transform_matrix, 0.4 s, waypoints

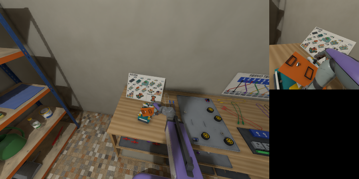R 649 126 916, 13 39 -91, 90 34 27, 93, tips 15 -9 122, 24 102 120, 6 104 123, -8 31 78, -18 33 70. Base. Camera 39 185 1680, 75 13 -65, 17 -99 0
matrix: -0.416 0.901 0.126 0.649 0.854 0.339 0.394 0.126 0.312 0.271 -0.911 0.916; gripper: 0.093; thumb: 0.015 -0.009 0.122; index: 0.024 0.102 0.120; middle: 0.006 0.104 0.123; ring: -0.008 0.031 0.078; little: -0.018 0.033 0.070
base: 0.000 0.000 0.000

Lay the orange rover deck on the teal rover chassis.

matrix: -0.473 0.876 0.094 0.657 0.818 0.397 0.416 0.132 0.327 0.274 -0.905 0.880; thumb: 0.015 -0.008 0.122; ring: -0.008 0.031 0.077; little: -0.018 0.032 0.069
